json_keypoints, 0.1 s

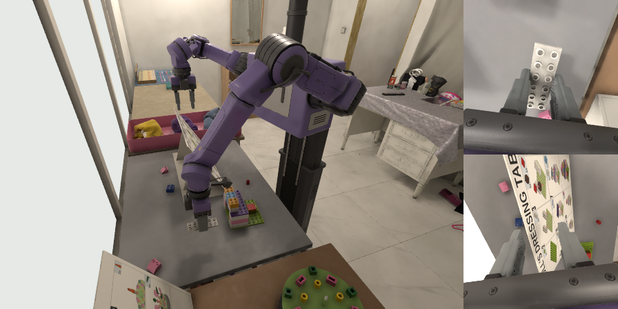R 380 -241 343, 0 0 -100, -97 26 0, 47. L 518 159 104, 1 0 -100, 29 96 0, 31. Base. Camera 707 629 667, -46 -72 -53, -84 54 0
{"right": {"points": [380.1, -240.8, 462.7, 412.8, -249.5, 342.7, 347.7, -232.3, 342.7]}, "left": {"points": [517.8, 159.0, 224.1, 525.9, 183.5, 104.2, 511.0, 135.0, 104.1]}, "base": [0.0, 0.0, 0.000]}

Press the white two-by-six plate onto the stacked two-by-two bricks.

{"right": {"points": [380.1, -241.0, 462.7, 412.8, -249.5, 342.8, 347.6, -232.3, 342.7]}, "left": {"points": [482.0, 145.1, 239.0, 488.5, 152.9, 119.0, 474.8, 138.0, 119.0]}}
